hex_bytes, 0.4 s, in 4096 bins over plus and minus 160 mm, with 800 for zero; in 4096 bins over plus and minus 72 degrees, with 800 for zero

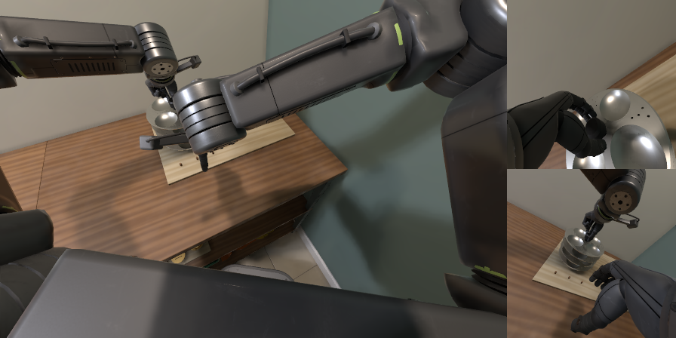R -110 318 253, -17 98 -4, -19 0 98, 64, tips 12 1 105, 18 77 105, 3 77 105, -11 78 102, -23 77 91. L -239 346 472, 1 100 0, 61 0 -79, 36, tips 12 -15 104, 19 -63 105, 5 -64 105, -8 -33 55, -18 -33 50. Base. Camera 501, 0 83 55, 100 0 0

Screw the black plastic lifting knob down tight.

80080080080080080032B8008008008008008008008008008008008008008008007FE7FC8018007FF7B38CC800800800800800800800800800800800800800800800800800800
